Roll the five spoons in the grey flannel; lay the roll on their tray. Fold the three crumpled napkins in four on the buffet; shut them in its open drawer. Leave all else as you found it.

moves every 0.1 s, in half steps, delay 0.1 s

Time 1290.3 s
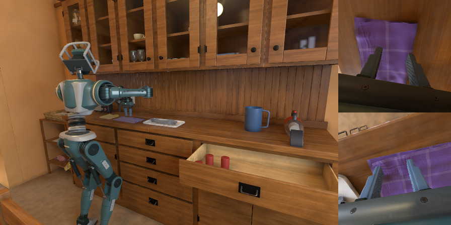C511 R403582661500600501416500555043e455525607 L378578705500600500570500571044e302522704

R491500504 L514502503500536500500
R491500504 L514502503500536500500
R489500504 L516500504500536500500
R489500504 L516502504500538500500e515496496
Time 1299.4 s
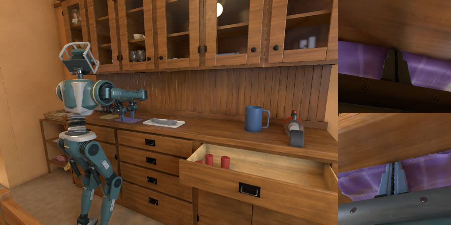C511 R387597674512597519417500555002e443531623 L404597700500600500583500445002e330532692

R502496501 L497496501
R500484500 L498482499
R500472500501500498500 L501468498498500499500
R501462498 L501460498
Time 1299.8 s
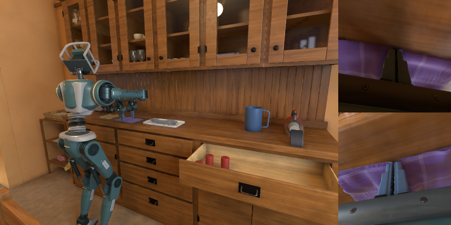C511 R388595674512597519417500555002e443530623 L404595700500600500583500445002e329531693

R504456497 L501456498
R504454497 L504454497
R504454497498500499500 L506454496
R508456493497500496500 L510456494498500499500
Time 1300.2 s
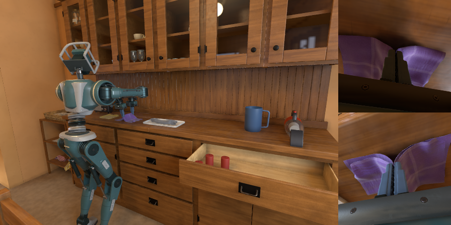C511 R388585673513597519417500555002e444525622 L404585699501600500584499445002e329527693

R513456491496500496500 L513456491497500496500
R514456489496500496500 L514456489496500494500
R516456490496500494500 L514458489496500494500e504474500
R519460489495500493500 L517458488495500493500
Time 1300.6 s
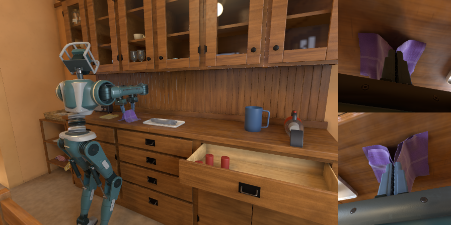C511 R391575671516597516417504555002e445520622 L407575698503600498584496445002e330523693

R521462486495500493500 L522460487495500493500
R527464482494500490500 L527464482494500490500
R530468480493500487500 L530470480492500489500
R533474479493500487500 L533474479492500489500
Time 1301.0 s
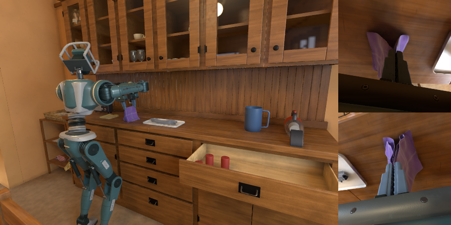C511 R396567668522597512417512555002e446514620 L412567694510599494583488446002e332518692

R533478479493500487500e507468486 L534478477493500487500
R533488479491500487500e501458489 L533488479492500485500
R530496481491500487500e499470493 L530496481491500487500
R522500487492500489500e500484496 L522500487492500489500
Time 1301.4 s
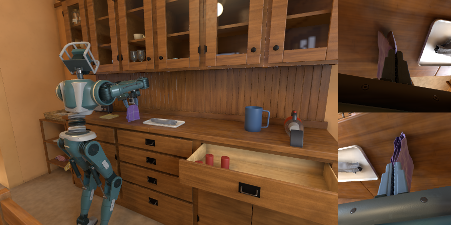C511 R403563663532595507419523553002e447507617 L419563690519597488581477447002e334518690

R516500490e501484494 L516502490495500493500
R507500495497502496500e499486497 L507502495
hold
R500500500500500500500 L500500500
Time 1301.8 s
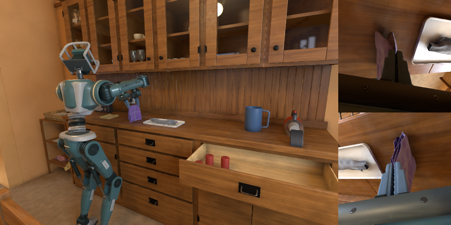C511 R406563661535593503420528553002e447504616 L422564688523596484580472447002e335520690

hold
R500500500
hold
hold
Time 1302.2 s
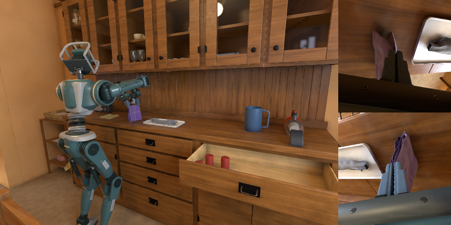C511 R406563661535594504420528553002e447504616 L422564688523596484580472447002e335520690

hold
hold
hold
hold
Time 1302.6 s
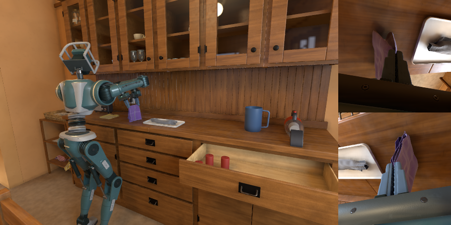C511 R406563661535594504420528553002e447504616 L422564688523596484580472447002e335520690

hold
hold
hold
hold
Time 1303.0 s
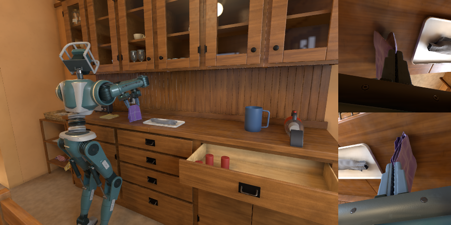C511 R406563661535594504420528553002e447504616 L422564688523596484580472447002e335520690

hold
hold
R497500501497500496500 L497500501497500496500
R496502504496500491500e479482519 L496502503496500491500
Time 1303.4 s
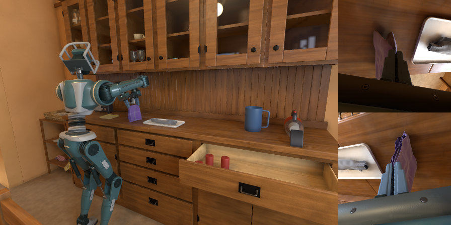C511 R406563661535594504420528553002e447504616 L422564688523596484580472447002e335520690

R490502506490500484500e461466532 L493502505490500484500
R485504508486500479500e445460542 L487502507488500480500
R481504511488500483500e442464540 L481506511488500483500
R478504516493500487500e448470532 L477506515493500487500
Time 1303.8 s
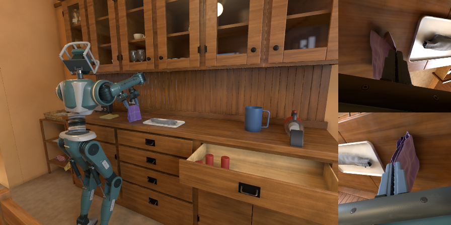C511 R403564663546589496424542550002e440498623 L420564689534591478576459450002e328523694

R472506520e450476529 L472506520496502494500
R464510522e454490529 L466508523
R461510525 L461510525
R460510527 L460510527
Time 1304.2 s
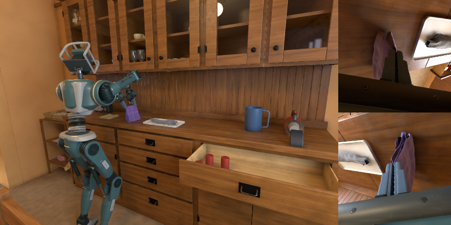C511 R397566667550587494426546549002e429493629 L413566693538589475574455450002e320527698

R460510527 L460510527
R461512525 L461512525
R461514525 L461514525
R461514525 L462514526
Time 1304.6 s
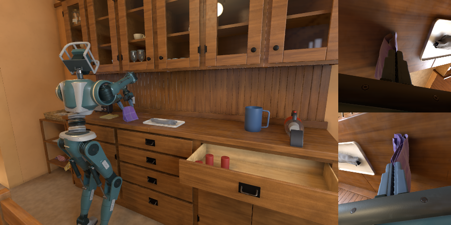C511 R388568673549587494426545549002e421496635 L405568699538589475574455450002e311529701

R461516525 L462516526e462502508
R463518524 L462518526
R463520524501498503500 L462520526501500503500
R463522524503498504500 L463522524503500504500
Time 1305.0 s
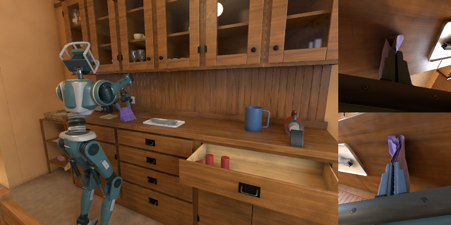C511 R380572679549587495426545549002e412500640 L396572705538589475574455450002e304531703

R463524524504500504500 L463524524504500504500
R463526524504500506500 L463526524504498506500
R464528522504500506500 L464528522504500506500
R466528523505500507500e476534512 L466528523505500507500
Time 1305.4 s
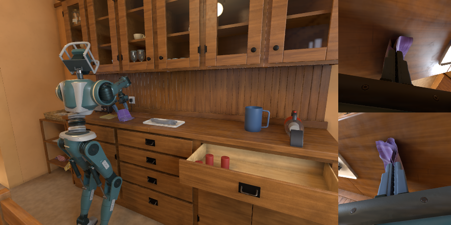C511 R372577684546589497424541550002e405504643 L388577710534591478576459450002e298533703

R466530523506500510500e485532508 L466530523506500510500
R467532521507500513500 L466532523507500513500
R467534521511500514500 L466532523508500515500
R467534521512500517500 L466534523512500517500
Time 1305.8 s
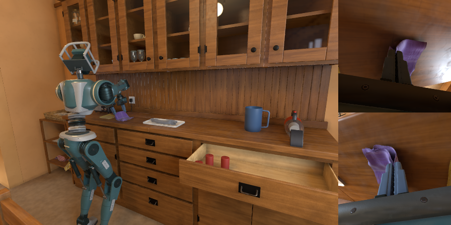C511 R364584689539592501421533552002e401511645 L381584715527595482579468448002e294534703

R467534521514500521500 L467536521514500521500
R467536521517500524500 L470536520517500524500
R473532518516498526500 L473530518517500524500
R479526514514498525500 L479524514515500523500
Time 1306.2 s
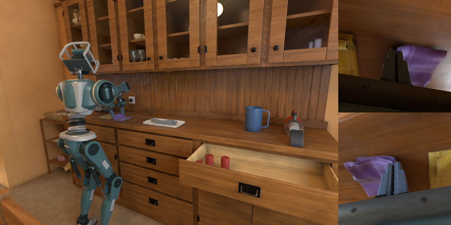C511 R357591693524596512417514555002e402516645 L374591719511599493582487445002e295533703

R487518509511500519500 L487516509512498517500
R491510504508500511500 L493510505508498511500e515490501
L496504503504500506500
hold
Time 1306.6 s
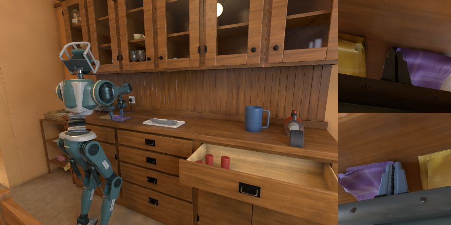C511 R355594695513597519416500555002e407518644 L371595721500600500584500445002e298532703

hold
R500502500499502502510
hold
hold
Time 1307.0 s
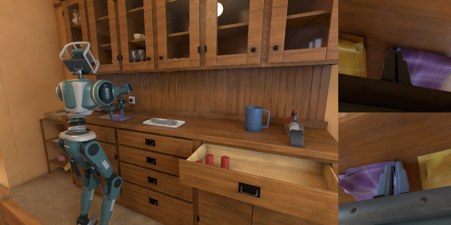C511 R355595695512597519417500555010e407519644 L371594721500600500583501445002e299532703

hold
R501500498500500500508
hold
R502498501501498498506
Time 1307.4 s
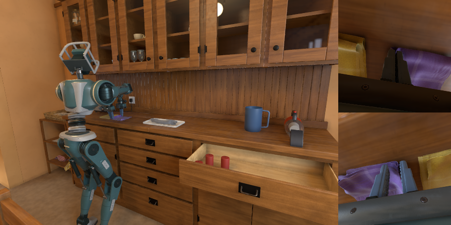C511 R355595695512597519417499555020e407519644 L371594721500600500584500445002e299532703

hold
R500498500500500500500
hold
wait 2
R502498505
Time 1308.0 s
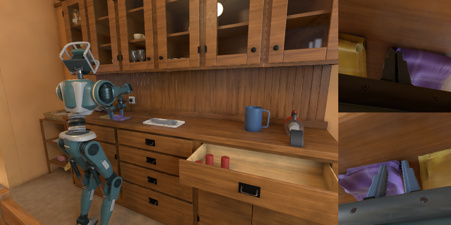C511 R355594695512597519416500555026e408518644 L371594721500600500584500445002e299532703

R505498512
R511498519501500498500
R514496525502500496500
R516498526504500497500
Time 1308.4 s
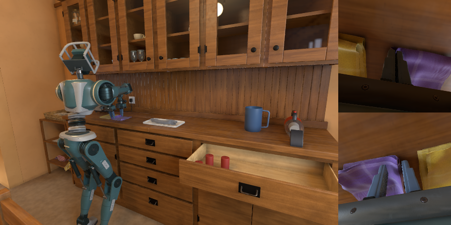C511 R357594698513597520416500555026e407519644 L371594721500600500584500445002e299532703

R516500526504500497500
R516500522504500497500
R511500514504500497500
R505500507
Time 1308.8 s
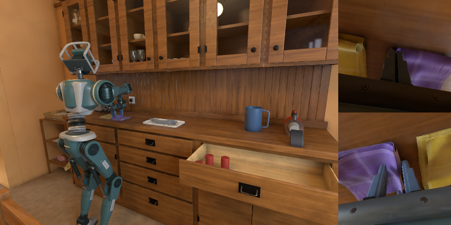C511 R360594703515596522416501555026e406519645 L371594721500600500584500445002e299532703

hold
hold
L500500500500500500511
R500500500
hold
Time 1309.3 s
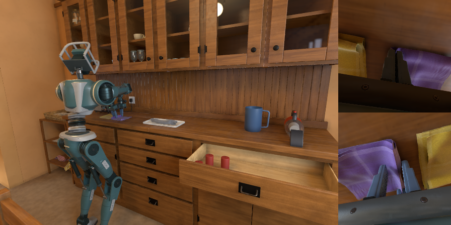C511 R360594704516596523417501555026e406519645 L371594721500600500584500445005e299532703

hold
L500500500500500500507
hold
L500500500500500500506
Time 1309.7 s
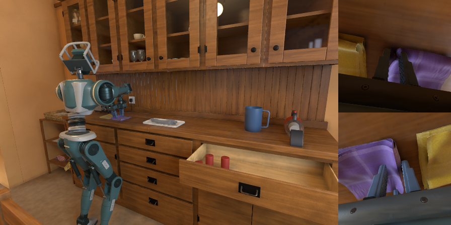C511 R360594704516596523417501555026e406519645 L371594721500600500584500445020e299532703

L500498500
L500496500
hold
hold
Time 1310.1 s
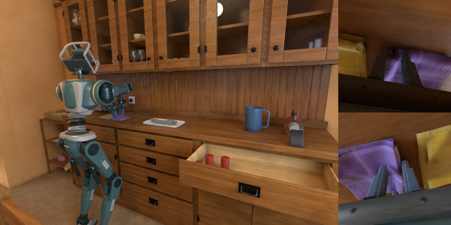C511 R360594704516596523417501555026e406519645 L371594721500600500583500445026e299531703

hold
L500494500
L502486501
L501476503
L500470504500500500504
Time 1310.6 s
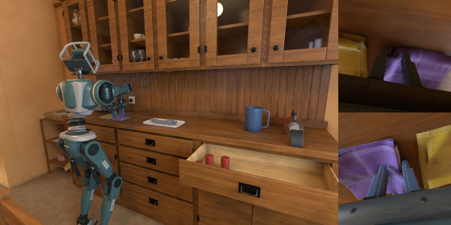C511 R360594704516596523417501555026e406519645 L371592721500600500584500445026e299531703

L495470511500498500500
R501500503499500502500 L489474517500494500500
R502500505498500504500 L481476529500488500500
R501500507496500503500 L476478535498484499506
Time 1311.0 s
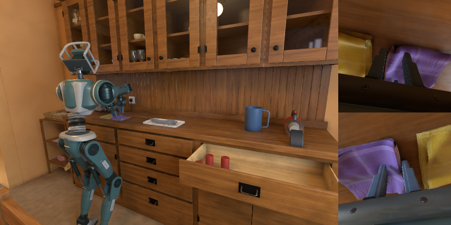C511 R360594704515596522417500555026e406519645 L370586724500600500585500447030e298528704

R501500507496500503500 L473480531498482499500
R501500507496500503500 L470484523500480500500
R504500506494500504500 L469488518500472500500
R502500505494500504500 L464492513500466500500
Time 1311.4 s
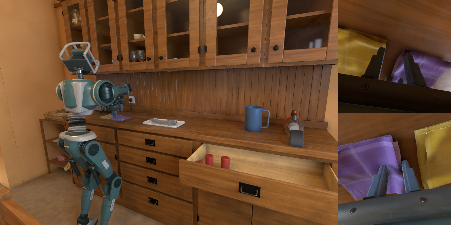C511 R361594705513597520417500555026e406520645 L365582730500600500591500458036e294526704

R502500505494500504500 L463494511500464500500
R504500504493500505500 L463494511500464500500
R504500504493500505500 L463492511500464500500e469492500
R504500506494500504500 L463492511500464500500e465488498
